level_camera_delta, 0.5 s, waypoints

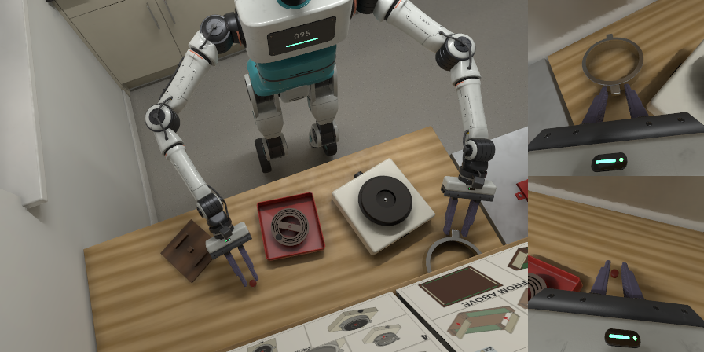R -163 1128 109, 37 58 -73, -89 0 -45, 26. L 467 1141 245, -11 70 -71, -99 0 16, 40. Base. Camera 1181, -10 93 36, 99 10 0

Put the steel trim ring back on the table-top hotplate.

R500500500 L500511495500500500460 B500500500
